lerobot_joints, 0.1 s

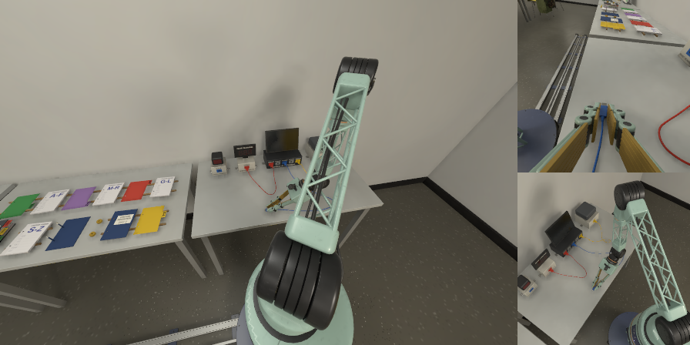R joints 79 65 124 -111 -43 -13, 328 -400 32, 55 48 -68, 66 -75 0, 15. Torso joints 276. Base. Camera 27 142 910, 42 -59 -69, -81 -59 0
{"j1.pos": 78.7, "j2.pos": 65.5, "j3.pos": 124.4, "j4.pos": -110.9, "j5.pos": -42.9, "j6.pos": -12.7, "grip.pos": 9, "t1.pos": 276.1, "forward.pos": 0.0, "left.pos": 0.0, "turn_left.pos": 0.0}

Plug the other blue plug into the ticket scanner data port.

{"j1.pos": 76.1, "j2.pos": 63.0, "j3.pos": 127.1, "j4.pos": -103.3, "j5.pos": -44.1, "j6.pos": -13.4, "grip.pos": 4, "t1.pos": 276.4, "forward.pos": -0.1, "left.pos": 0.0, "turn_left.pos": 0.0}
